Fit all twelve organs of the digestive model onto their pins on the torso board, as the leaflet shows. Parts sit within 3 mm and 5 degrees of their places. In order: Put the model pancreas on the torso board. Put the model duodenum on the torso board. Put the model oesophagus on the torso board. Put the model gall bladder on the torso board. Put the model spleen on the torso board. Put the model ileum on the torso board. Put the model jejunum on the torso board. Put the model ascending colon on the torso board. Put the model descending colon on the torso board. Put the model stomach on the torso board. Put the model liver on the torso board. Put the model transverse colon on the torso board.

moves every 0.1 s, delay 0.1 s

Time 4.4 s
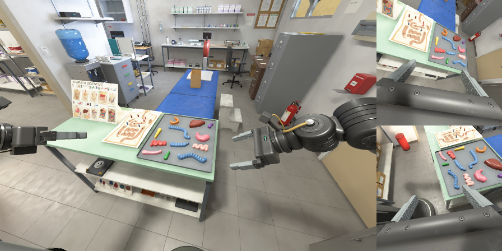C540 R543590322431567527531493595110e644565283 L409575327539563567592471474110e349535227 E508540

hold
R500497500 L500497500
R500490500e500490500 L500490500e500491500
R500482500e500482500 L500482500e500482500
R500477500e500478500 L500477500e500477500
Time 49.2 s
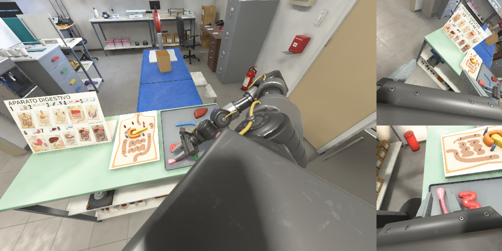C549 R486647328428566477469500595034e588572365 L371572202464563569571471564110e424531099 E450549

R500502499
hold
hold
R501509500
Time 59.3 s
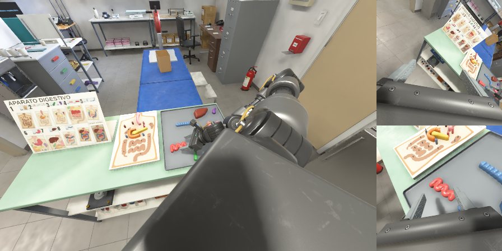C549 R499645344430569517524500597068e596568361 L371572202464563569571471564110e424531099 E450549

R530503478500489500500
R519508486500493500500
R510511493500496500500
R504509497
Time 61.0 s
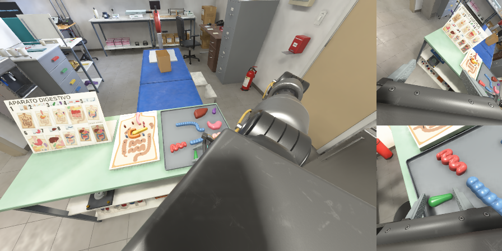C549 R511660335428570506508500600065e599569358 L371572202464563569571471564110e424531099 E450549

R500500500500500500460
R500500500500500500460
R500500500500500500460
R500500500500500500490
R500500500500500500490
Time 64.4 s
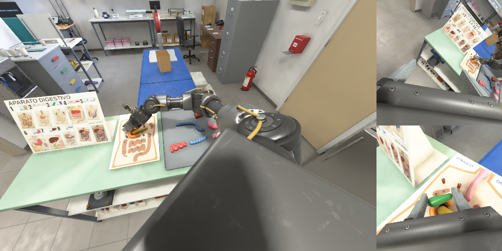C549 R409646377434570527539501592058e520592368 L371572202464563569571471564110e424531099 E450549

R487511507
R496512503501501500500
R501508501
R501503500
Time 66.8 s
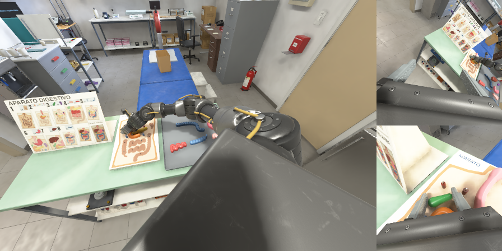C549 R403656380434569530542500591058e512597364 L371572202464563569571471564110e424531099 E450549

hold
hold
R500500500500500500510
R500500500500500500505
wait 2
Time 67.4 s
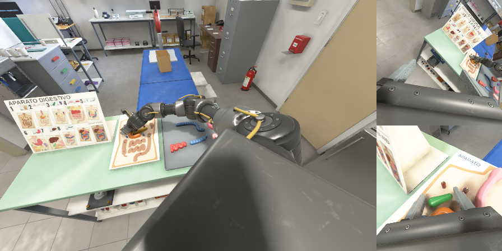C549 R403656380434569530542500591063e512597364 L371572202464563569571471564110e424531099 E450549

hold
R500500500
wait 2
R501490500
R503480501499500499500
R514472505499499498500
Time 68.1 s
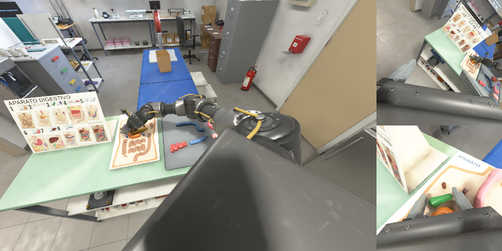C549 R403654380434569530542500591063e513596364 L371572202464563569571471564110e424531099 E450549

R528474509498499496500
R541483514498499495500
R550494517497499494512
R553501518497499493500
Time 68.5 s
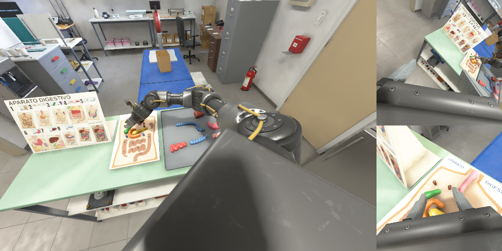C549 R416645384438573528541500591063e521590370 L371572202464563569571471564110e424531099 E450549

R554502519497499493500
R553502518497498493500
R554502518497498493500
R553501517497499493500
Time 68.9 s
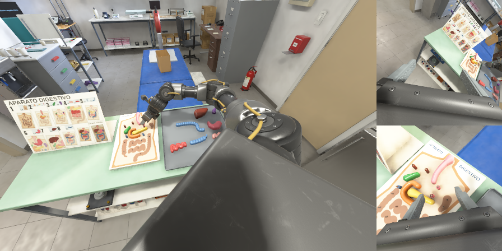C549 R438646391445580523539500592075e537585374 L371572202464563569571471564110e424531099 E450549

R553501518497499493500
R553501517496499493500
R554502518497499493500
R554502518497498493500
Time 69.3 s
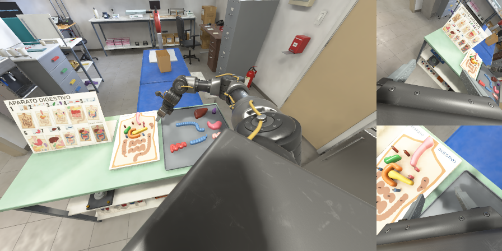C549 R461646399453586519538500593075e552579375 L371572202464563569571471564110e424531099 E450549

R553501517497498493500
R554501518497499493500
R553501518497499493500
R553501518498499493500
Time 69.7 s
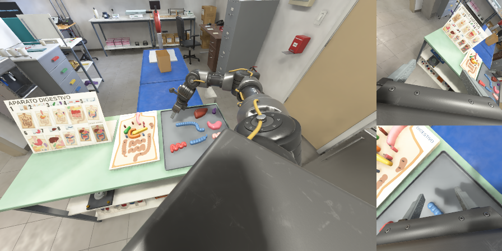C549 R483647406461591514536500593075e565573374 L371572202464563569571471564110e424531099 E450549

R553500518498499493500
R553501517497499493500
R553501517497499493500
R553501518498499493500
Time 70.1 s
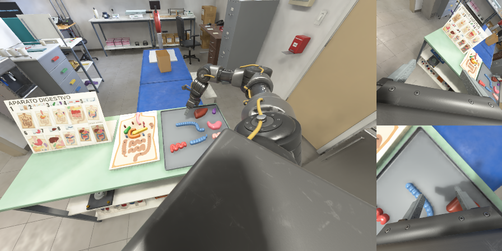C549 R506647414470595510534501594075e574568372 L371572202464563569571471564110e424531099 E450549

R552500518498498493500
R553500518498498493500
R553500517498499493500
R554500517498499492500
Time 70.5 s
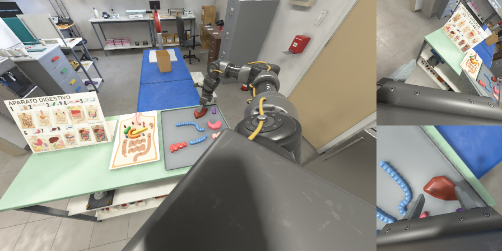C549 R528647421479597507532500595075e579565371 L371572202464563569571471564110e424531099 E450549

R553500517498499493500
R544502515498499494500
R533504512499499495500
R521508508499500496500
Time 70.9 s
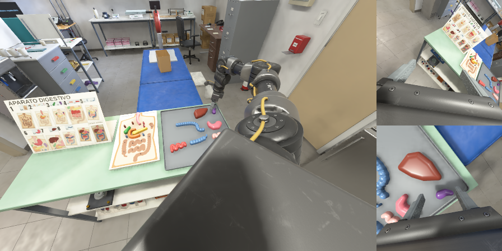C549 R548647428488599503530501595075e579564371 L371572202464563569571471564110e424531099 E450549

R512510504
R505507502500500499500
hold
R500500500
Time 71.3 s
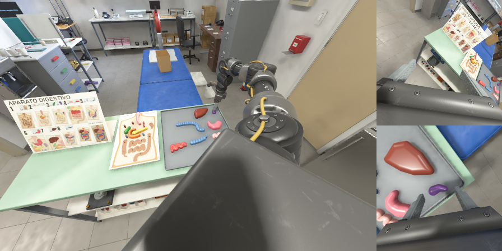C549 R553651429490599503530501595075e576565372 L371572202464563569571471564110e424531099 E450549

hold
R500501499
R500506496
R501511494
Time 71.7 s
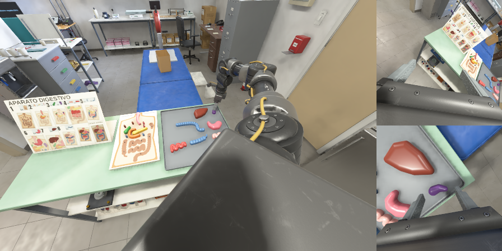C549 R553651429490599503530500595075e576566372 L371572202464563569571471564110e424531099 E450549

R501515495
R500516498
R499515500
R500512500
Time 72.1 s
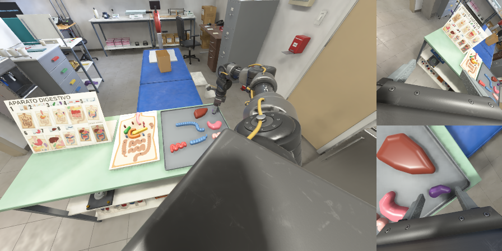C549 R553657428490599503530500595075e577568371 L371572202464563569571471564110e424531099 E450549

R501510500
R500508500
R500505500
hold
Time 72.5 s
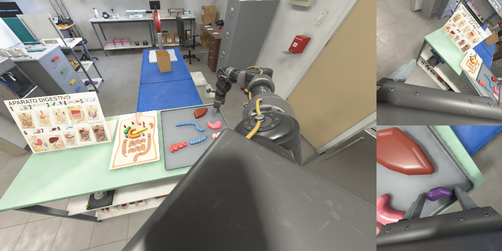C549 R553661428490599503530500595075e576570371 L371572202464563569571471564110e424531099 E450549

hold
R500499500501500500460
R500499500501500500460
R500500500500500500460
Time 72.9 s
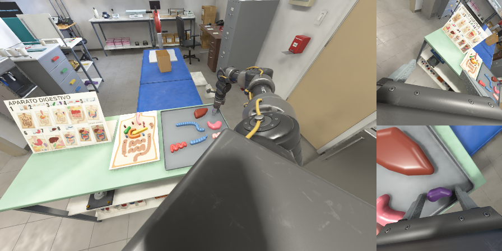C549 R553661428490599504530500595073e576570371 L371572202464563569571471564110e424531099 E450549

R500500500500500500460
R500500500500499500490
R500500500500499500490
R500500499500500500490
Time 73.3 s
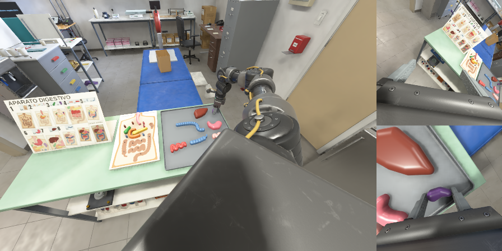C549 R553661428490599503530500596058e577570371 L371572202464563569571471564110e424531099 E450549

hold
hold
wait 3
R500489500
R498477500500501500500
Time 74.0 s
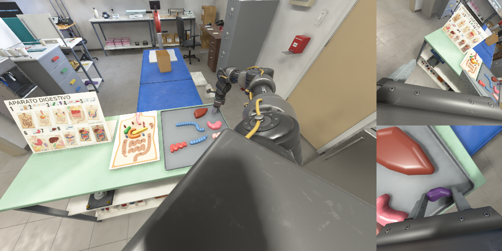C549 R553661428490599504530500595058e577570371 L371572202464563569571471564110e424531099 E450549

R491468497500506500500
R481467493499512500500
R474477491499516500500
R470489490500519500500
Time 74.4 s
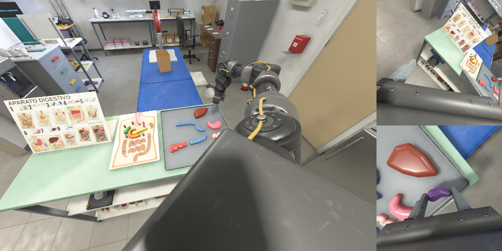C549 R549650426490599504538500593058e580565371 L371572202464563569571471564110e424531099 E450549

R469498490500519500500
R469500491500519500500
R469500490499519500500e487501505
R469500489500520500500e487502505
